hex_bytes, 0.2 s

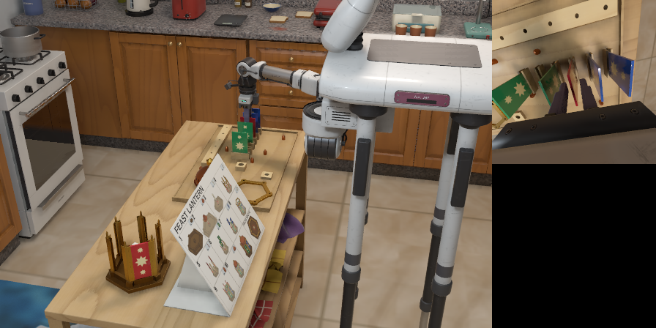R -10 1066 2252, 0 100 0, 24 0 97, 24. Base. Camera 1181, -1 49 87, 100 2 0

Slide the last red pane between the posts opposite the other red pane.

8038017FA80080080EFFF800800800
